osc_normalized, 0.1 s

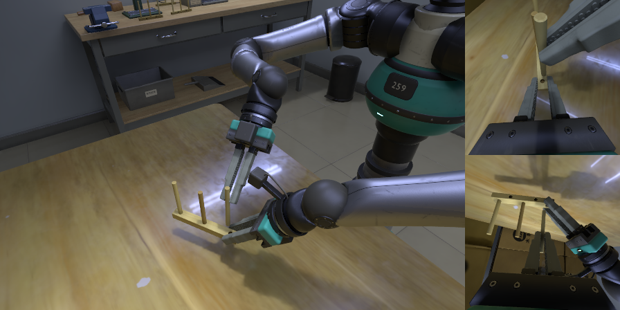R 510 -21 166, 66 36 -66, -50 87 -2, 8. L 520 -5 78, 35 -61 -71, -87 -50 0, 19. Camera 695 302 551, -41 -68 -61, -84 54 -3

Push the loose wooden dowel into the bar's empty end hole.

[0.003, 0.006, -0.004, 0.003, -0.001, -0.004, 0.86, 0.000, 0.000, 0.000, 0.000, 0.000, 0.000, 0.99]
